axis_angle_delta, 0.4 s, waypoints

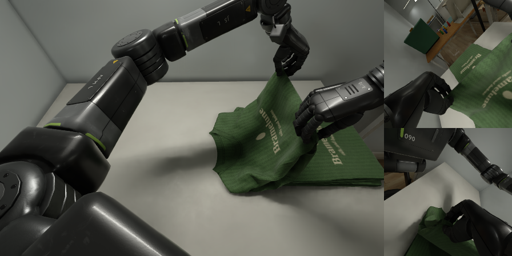R 415 -58 231, 0 0 -100, -51 86 0, 3, tips 16 41 123, 22 60 125, 4 59 125, -13 55 122, -28 56 109. L 618 62 233, 10 6 -99, -44 90 1, 3, tips 17 -42 122, 21 -61 125, 4 -59 125, -12 -55 121, -27 -56 109. Base. Head 31 49. Camera 87 41 558, 52 34 -78, 52 -85 -3

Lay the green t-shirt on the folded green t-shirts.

right position: 4.2 -7.3 -10.9; rotation: -0.97 -0.04 -0.26 0.1; gripper: 0.0; thumb: 0.2 2.0 -0.9; index: -0.1 -1.3 -0.5; middle: 0.1 -0.6 -0.2; ring: 0.0 -0.1 0.0; little: 0.0 0.1 0.0
left position: 4.3 -7.4 -10.8; rotation: 0.51 -0.86 0.05 2.3; gripper: 0.0; thumb: 0.1 -1.9 -0.8; index: 0.0 1.3 -0.5; middle: 0.0 0.6 -0.3; ring: 0.0 0.0 0.0; little: 0.0 0.0 0.0
base: 0.0 0.0 0.0
